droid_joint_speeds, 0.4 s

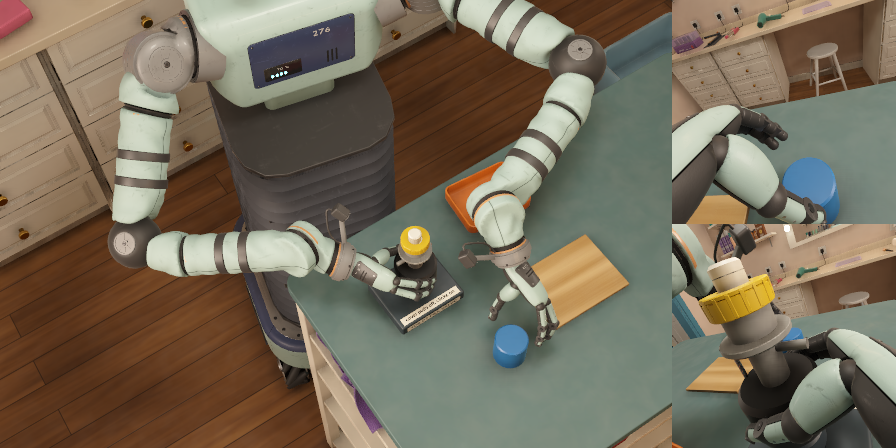R joints 48 38 -52 108 -146 34 -101, 475 59 95, -16 89 -42, 99 17 0, 62, tips 12 3 104, 17 77 105, 4 79 105. L joints 80 54 -77 94 63 -76 140, 635 166 87, 27 -35 -89, -79 -61 0, 70, tips 12 2 104, 18 -80 105, 3 -80 105. Torso joints 241. Camera 1239 -251 1565, -51 12 -85, 34 94 -7

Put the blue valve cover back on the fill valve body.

[0.00, 0.00, 0.00, 0.01, 0.00, 0.01, 0.00, 0.41, 0.000, 0.000, 0.000, 0.000, 0.000, 0.000, 0.000, 0.000, 0.000, -0.08, -0.14, -0.10, -0.15, -0.19, 0.14, 0.05, 0.18, 0.000, -0.010, 0.002, 0.000, 0.005, 0.000, 0.000, 0.008, 0.003, -0.002]
